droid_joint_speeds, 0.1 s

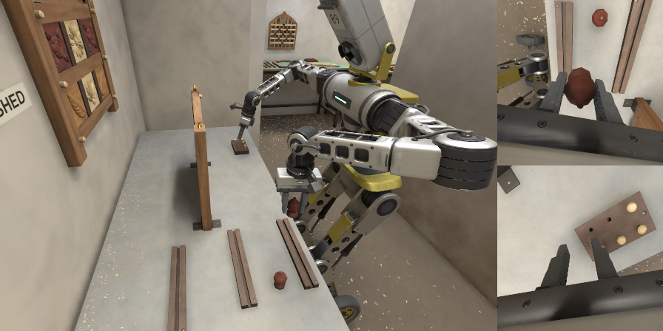R joints 79 89 -103 111 68 -55 -133, 377 -447 115, 27 -8 -96, -29 -96 -1, 32. L joints 116 67 -121 124 94 -78 -45, 356 270 222, 0 0 -100, 99 -17 0, 37. Torso joints 384. Base. Camera 602 776 695, -19 -83 -53, -98 20 3

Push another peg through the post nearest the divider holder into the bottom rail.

[-0.17, -0.20, -0.07, -0.63, 0.73, -0.24, -0.61, 0.71, 0.01, 0.01, 0.00, 0.02, 0.00, 0.00, 0.01, 0.75, 0.000, 0.000, 0.000, 0.00]
